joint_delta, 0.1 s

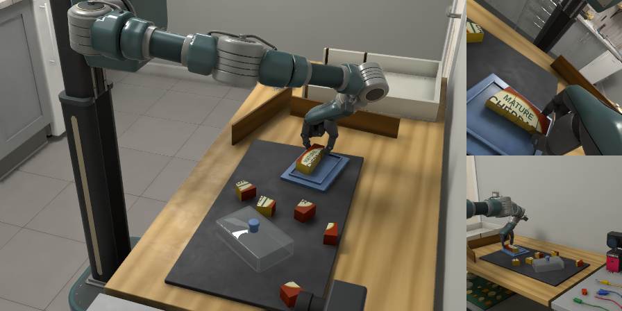R joints 85 2 -108 40 -53 102 44, 555 10 42, -1 1 -100, -99 14 1, 19, tips 15 23 125, 15 69 126, 6 45 63, -10 43 56, -22 41 51. Torso joints 660. Base. Camera 756 -1197 758, -28 80 -52, 94 33 0

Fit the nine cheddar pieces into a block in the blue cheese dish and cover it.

R511508504517504504511511t500492500i500510500m500498507r500499504l500499503 B500500500
